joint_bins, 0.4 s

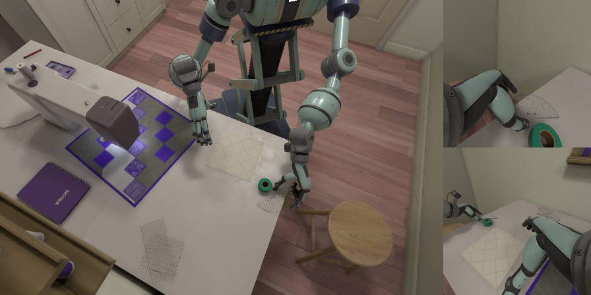R joints 2 28 34 133 49 -99 34, 427 -381 116, 18 43 -88, 93 -38 1, 96, tips 15 -37 106, 21 129 107, 4 130 108, -12 130 105. L joints 68 -15 -79 36 23 -41 112, 721 -201 12, 26 -62 -74, -91 -41 3, 45, tips 15 -6 124, 15 -88 126, 6 -44 75, -10 -40 66. Torso joints 304. Camera 867 -471 794, -45 12 -89, 26 96 0

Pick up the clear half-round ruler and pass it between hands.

128 128 128 128 128 128 128 255 128 128 128 128 128 128 128 128 128 128 128 128 130 128 123 126 134 129 129 110 131 125 128 128 130 128 128 128 128 128 128 128 128
